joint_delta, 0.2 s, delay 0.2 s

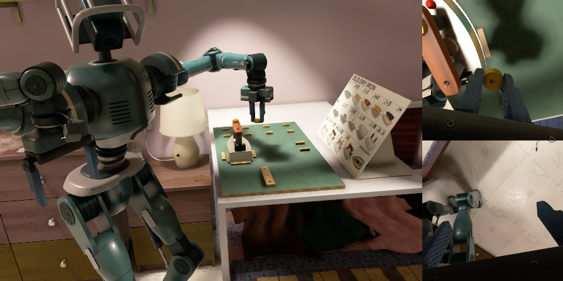R joints 10 106 10 123 -65 97 -145, 307 -370 275, 0 0 -100, 0 -100 0, 110. L joints 76 93 -70 123 -86 95 127, 325 409 170, 1 1 -100, 99 12 1, 24. Torso joints 389. Base. Camera 901 -714 603, -53 76 -38, 83 56 -6

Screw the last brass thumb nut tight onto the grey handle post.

R498503503498503500499500 L551555451641523489702491 T498 B500500500
